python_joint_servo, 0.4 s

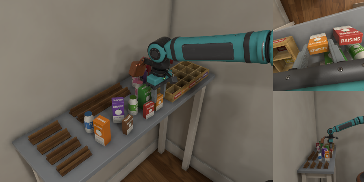R joints -22 -2 110 0 72 6, 578 213 64, 0 0 -100, -28 96 0, 45. Camera -95 701 685, 71 -40 -58, -49 -87 0
arm.servo_j([-0.392, -0.040, 1.925, -0.003, 1.257, 0.111])
arm.gripper.move(0.045)

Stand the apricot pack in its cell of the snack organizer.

arm.servo_j([-0.305, -0.062, 1.824, -0.004, 1.380, 0.015])
arm.gripper.move(0.043)
